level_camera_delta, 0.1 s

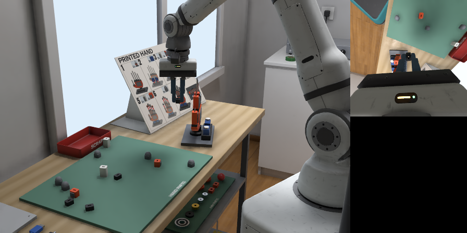R 8 410 1223, 0 100 -1, -100 0 1, 13. Base. Camera 600, 0 36 93, 100 0 0

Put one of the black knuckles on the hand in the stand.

R525475538500509499487 B500500500
